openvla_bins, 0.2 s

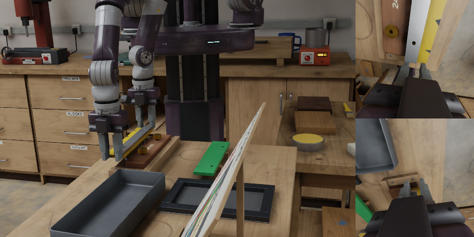R -176 99 1171, 5 95 29, -96 -4 28, 27. L -102 21 1416, 5 96 27, -96 -3 28, 29. Base. Camera 478, -5 -96 -28

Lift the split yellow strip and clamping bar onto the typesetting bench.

128 117 124 128 128 128 73 129 116 125 128 129 128 79 128 128 128
